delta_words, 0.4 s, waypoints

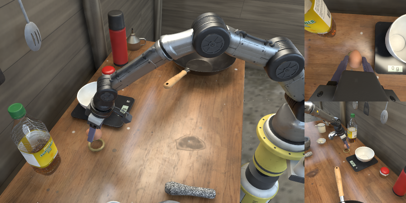R -199 641 506, -32 94 11, 33 0 94, 43. Camera 707, 0 70 72, 100 0 0

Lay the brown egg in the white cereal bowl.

R left 7 up 51 away 52 tipaway 0 close 3
